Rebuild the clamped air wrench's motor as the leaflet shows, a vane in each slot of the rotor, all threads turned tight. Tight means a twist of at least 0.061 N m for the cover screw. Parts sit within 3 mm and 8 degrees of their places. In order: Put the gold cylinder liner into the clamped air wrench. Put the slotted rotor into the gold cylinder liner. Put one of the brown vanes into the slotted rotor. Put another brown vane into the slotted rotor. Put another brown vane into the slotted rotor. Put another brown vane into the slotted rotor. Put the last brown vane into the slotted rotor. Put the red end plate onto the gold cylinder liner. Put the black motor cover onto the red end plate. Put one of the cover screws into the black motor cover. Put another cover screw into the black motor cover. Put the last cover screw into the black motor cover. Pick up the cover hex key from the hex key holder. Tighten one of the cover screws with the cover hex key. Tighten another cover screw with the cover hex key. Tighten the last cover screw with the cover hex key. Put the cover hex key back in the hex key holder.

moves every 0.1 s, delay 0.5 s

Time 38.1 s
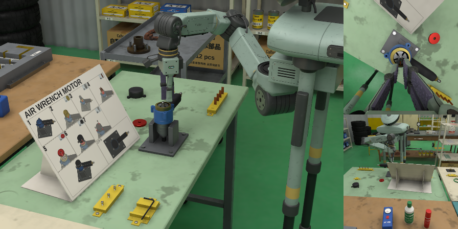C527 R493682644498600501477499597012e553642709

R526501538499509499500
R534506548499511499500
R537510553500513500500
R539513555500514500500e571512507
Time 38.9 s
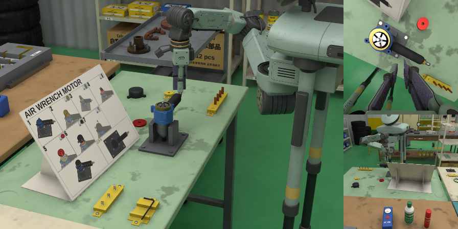C527 R509682667498600500496499600015e576648716

R537524554500513499500e555506480
R535527550501513499500
R530532543501511499500
R522534532501509500500
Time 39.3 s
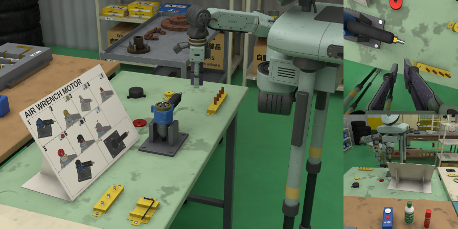C527 R523688687499600500513500599015e606651714

R512534519
R505530508501502500500
R500522501
R499515500
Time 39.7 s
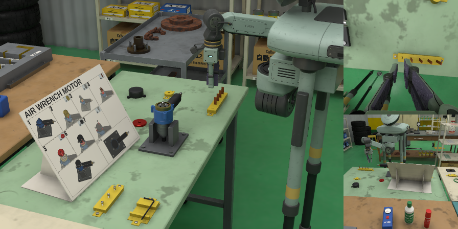C527 R538701709500600499532501595015e626657707

R499508500
R500503500
hold
hold
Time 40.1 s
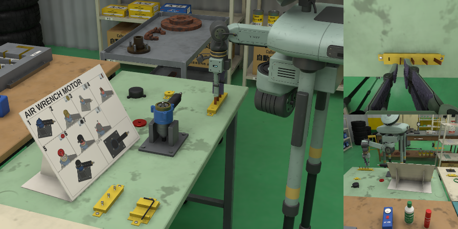C527 R541712713500600500535500594015e630664706

hold
hold
hold
R500500499
hold
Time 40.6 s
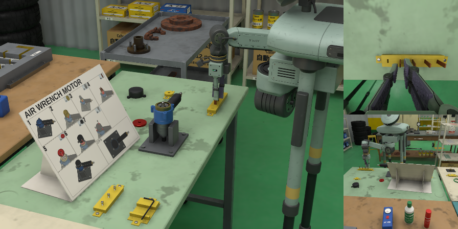C527 R541713713500600500535500594015e630665707

R500500499
R500500500500501500485
hold
hold
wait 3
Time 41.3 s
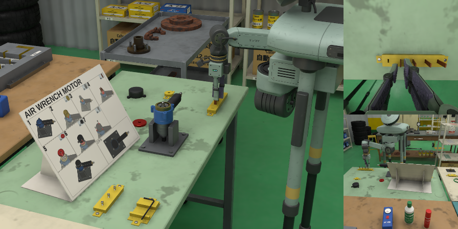C527 R541713712500600500536500593014e630665707

hold
hold
hold
hold
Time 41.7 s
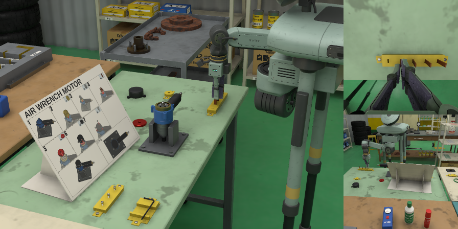C527 R541713712500600500536500593002e630664707

R500494500
R499486499
R497474496
R493465490
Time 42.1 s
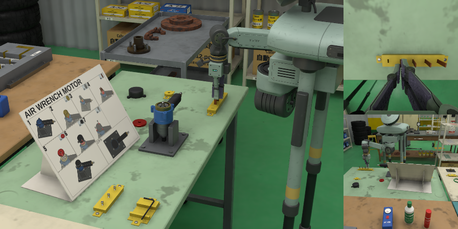C527 R541713712500600500536500593002e630664707

R483459480
R474457469499500499500
R468459460
R465463455
R463467453500501500500e451477510
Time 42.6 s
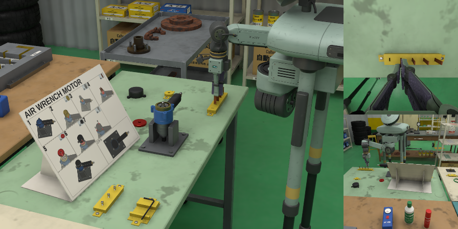C527 R540706711500600501536500593002e628659706

R462469452e447481509
R461472452499501500500e446477503
R461474452e441482501
R460474450e435488500
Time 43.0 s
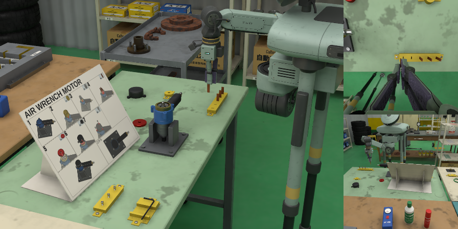C527 R529689698501600500536500593002e614645709

R460478451e434492497
R460480450499501501500e430496493
R460485450e435494486
R465495456500501500500e442499485
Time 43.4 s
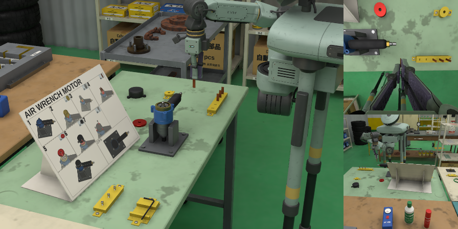C527 R514676678501600500538499593002e591636710

R471504463e451505487
R481516476e469510495
R489524487
R496522497
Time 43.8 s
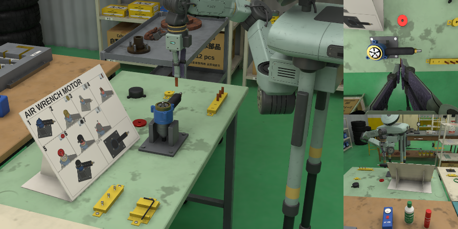C527 R495666655501600500538500592002e563633707

R500516500
R500508501
hold
R500500500
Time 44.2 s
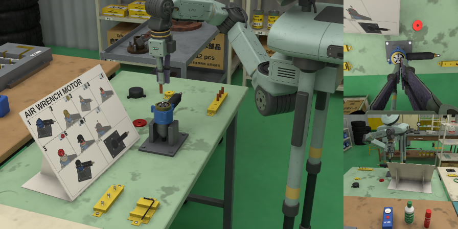C527 R487670644502600500539499592002e549635704

hold
hold
hold
hold
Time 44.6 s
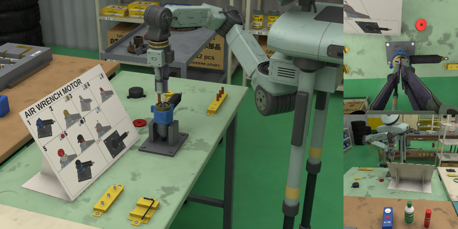C527 R486676644501600500539500592002e549637705

R500501500500499500500
hold
R500502500500498500500
R500503500501498500500
R500505500501498500500
R500506500
R500509500
R501511500
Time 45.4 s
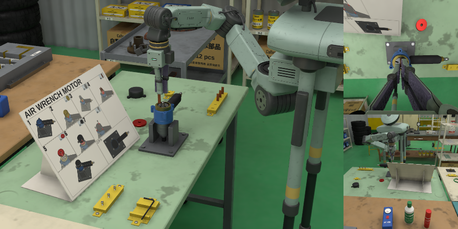C527 R486676644501600500538500593002e549638705

R501511500
R500509500
hold
R500502500
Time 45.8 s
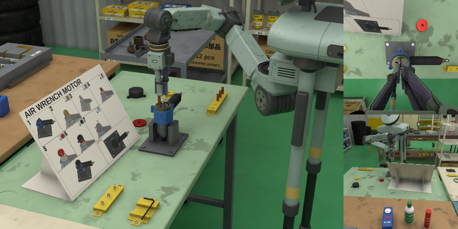C527 R486679644501600501536499593002e548638705

hold
hold
R500500500500500500510
R500500500500500500506
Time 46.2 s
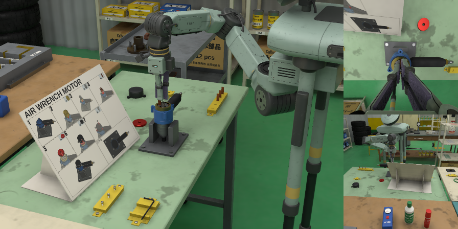C527 R486682644501600501536499593002e548640706

hold
hold
hold
hold
hold
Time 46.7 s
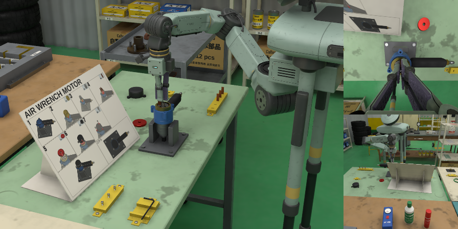C527 R486682644501600501536499593004e548640706

hold
hold
R500494501500500500503
R502489503500500500503
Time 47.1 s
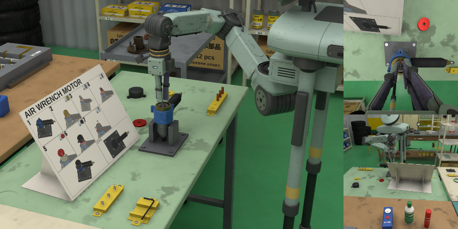C527 R486682644501600501536499593012e548640706

R509489512
R518493524
R528498538
R535503547e549522524
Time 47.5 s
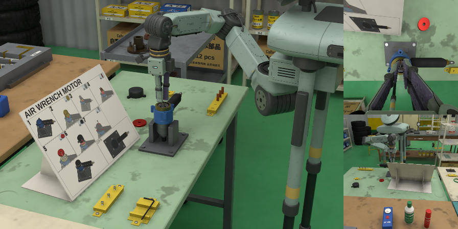C527 R486681644501600501536499593015e548640706

R539507552e555526522
R541510555500500500500e567517515
R541511555e573507505
R541512554e573504498
